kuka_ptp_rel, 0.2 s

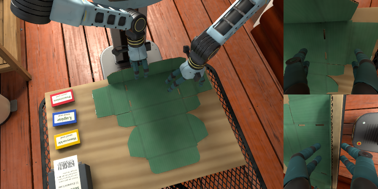R joints 121 14 -123 132 -101 59 116, 342 -35 790, 31 0 -95, -95 -2 -31, 48, tips 19 -32 131, 19 33 131, -19 32 131, -19 -33 131. L joints 116 39 -127 112 -76 57 153, 439 125 790, 3 -13 -99, 0 99 -13, 112, tips 19 66 131, 19 -66 131, -19 -66 131, -19 66 131. Torso joints 564. Base. Camera 773 -133 1560, -39 10 -92, 24 97 0

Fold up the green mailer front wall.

R: PTP_REL {A1 -0.13, A2 0.03, A3 -0.21, A4 -0.10, A5 -0.21, A6 -0.14, A7 -0.04}
R: GRIP(39.6)
R: SET_thumb({thumb_x 0.0, thumb_y 3.2, thumb_z 0.0})
R: SET_index({index_x 0.0, index_y -2.8, index_z 0.0})
R: SET_middle({middle_x 0.0, middle_y -2.8, middle_z 0.0})
R: SET_ring({ring_x 0.0, ring_y 2.8, ring_z 0.0})
L: PTP_REL {A1 -0.14, A2 16.36, A3 1.14, A4 7.95, A5 0.43, A6 -4.52, A7 -8.52}
